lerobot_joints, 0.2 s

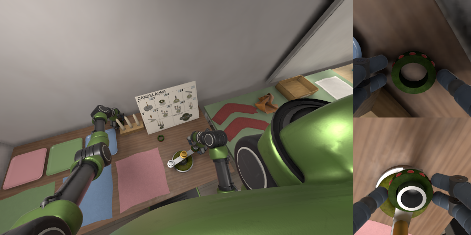R joints 11 -34 141 25 -78 141, 296 -217 149, -3 0 -100, -87 -49 2, 49, tips 0 -36 146, 12 29 146, -12 30 146. L joints 4 37 39 34 -53 119, 707 219 19, -3 2 -100, 74 -67 -4, 56, tips 0 37 146, 12 -36 147, -12 -36 147. Torso joints 657. Base. Head -20 58. Camera 98 -23 889, 50 -18 -85, -34 -94 0
{"right_j1.pos": 11.0, "right_j2.pos": -33.6, "right_j3.pos": 141.2, "right_j4.pos": 24.9, "right_j5.pos": -77.8, "right_j6.pos": 141.3, "right_grip.pos": 39, "right_thumb_x.pos": 0.0, "right_thumb_y.pos": -36.2, "right_thumb_z.pos": 145.7, "right_index_x.pos": 11.5, "right_index_y.pos": 29.4, "right_index_z.pos": 146.3, "right_middle_x.pos": -11.5, "right_middle_y.pos": 29.6, "right_middle_z.pos": 146.3, "left_j1.pos": 3.9, "left_j2.pos": 37.2, "left_j3.pos": 39.0, "left_j4.pos": 33.7, "left_j5.pos": -52.7, "left_j6.pos": 119.1, "left_grip.pos": 44, "left_thumb_x.pos": 0.0, "left_thumb_y.pos": 36.9, "left_thumb_z.pos": 145.6, "left_index_x.pos": 11.5, "left_index_y.pos": -35.5, "left_index_z.pos": 146.7, "left_middle_x.pos": -11.5, "left_middle_y.pos": -36.4, "left_middle_z.pos": 146.7, "t1.pos": 657.4, "forward.pos": 0.0, "left.pos": 0.0, "turn_left.pos": 0.0, "pan.pos": -20.1, "tilt.pos": 58.0}

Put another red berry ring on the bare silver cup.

{"right_j1.pos": 11.0, "right_j2.pos": -33.6, "right_j3.pos": 141.2, "right_j4.pos": 25.0, "right_j5.pos": -77.7, "right_j6.pos": 141.2, "right_grip.pos": 45, "right_thumb_x.pos": 0.0, "right_thumb_y.pos": -41.1, "right_thumb_z.pos": 145.7, "right_index_x.pos": 11.5, "right_index_y.pos": 36.5, "right_index_z.pos": 146.3, "right_middle_x.pos": -11.5, "right_middle_y.pos": 36.6, "right_middle_z.pos": 146.3, "left_j1.pos": 3.8, "left_j2.pos": 37.2, "left_j3.pos": 39.1, "left_j4.pos": 33.6, "left_j5.pos": -52.8, "left_j6.pos": 119.2, "left_grip.pos": 37, "left_thumb_x.pos": 0.0, "left_thumb_y.pos": 31.8, "left_thumb_z.pos": 145.6, "left_index_x.pos": 11.5, "left_index_y.pos": -30.5, "left_index_z.pos": 146.7, "left_middle_x.pos": -11.5, "left_middle_y.pos": -31.3, "left_middle_z.pos": 146.7, "t1.pos": 657.4, "forward.pos": -0.2, "left.pos": 0.1, "turn_left.pos": 0.0, "pan.pos": -20.2, "tilt.pos": 58.1}
